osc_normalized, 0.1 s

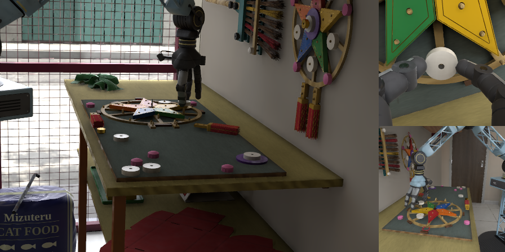R 808 -34 72, 0 0 -100, 82 57 0, 37, tips 0 -32 176, 30 94 177, 0 28 177, -30 95 176. Base. Camera -670 -1577 517, 68 69 -25, 72 -69 5

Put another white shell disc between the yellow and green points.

[0.000, 0.000, -0.003, 0.000, 0.000, 0.000, 0.71, 0.000, 0.000, 0.000, 0.000, 0.000, 0.000, 0.000, 0.000, 0.000, 0.000, 0.000, 0.000, 0.000, 0.000, 0.000]
